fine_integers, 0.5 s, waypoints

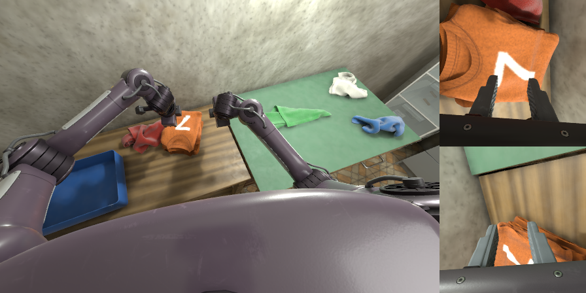R 567 -82 164, 54 3 -84, -84 -3 -54, 36. L 586 108 156, 38 0 -93, 92 -9 37, 36. Base. Head -10 62. Camera 120 -11 727, 46 -8 -88, -17 -99 0
56661,-8191,16361,-19230,18562,-5299,3570,58589,10761,15624,21078,19249,4134,3638,0,0,0,-1730,10809

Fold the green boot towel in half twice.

46364,-15105,12282,-20824,20856,-2720,3570,58592,10743,15641,21079,19249,4142,3638,14,6,2,-1712,10809
